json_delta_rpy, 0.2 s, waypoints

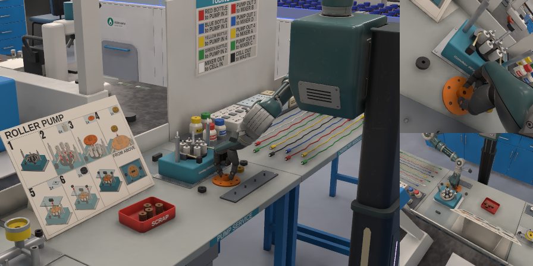R 416 -91 23, 0 -1 -100, 100 -2 0, 10, tips 15 28 124, 15 63 125, 6 44 68, -10 40 61, -21 39 55. Base. Camera -528 1342 768, 56 -76 -33, -81 -59 0

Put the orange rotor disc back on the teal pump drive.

{"arm": {"position": {"x": 0.0, "y": 0.1, "z": 0.2}, "grip": 0.00, "thumb": {"thumb_x": 1.4, "thumb_y": 14.5, "thumb_z": -4.0}, "index": {"index_x": 1.4, "index_y": -13.0, "index_z": -3.9}, "middle": {"middle_x": 0.0, "middle_y": 0.0, "middle_z": -3.4}, "ring": {"ring_x": 0.0, "ring_y": 1.0, "ring_z": -3.4}, "little": {"little_x": -0.1, "little_y": 1.0, "little_z": -2.3}}, "base": {"forward": 0.0, "left": 0.1, "turn_left": 0.0}}
